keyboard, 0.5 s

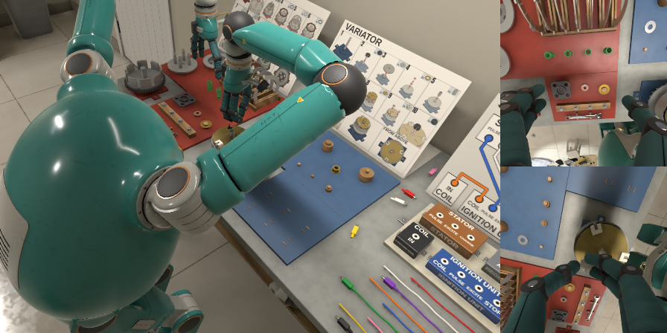R -7 633 817, 1 100 -1, -55 0 -84, 8, tips 0 -14 145, 12 9 145, -12 15 147. L -102 614 1033, -1 100 0, 52 0 -85, 110, tips 0 64 145, 12 -63 147, -12 -63 147. Base. Camera 1644, 3 71 70, 100 -4 0

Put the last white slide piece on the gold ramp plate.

R> a15 f20 w8 e21 x8 middle 0 -1 -1
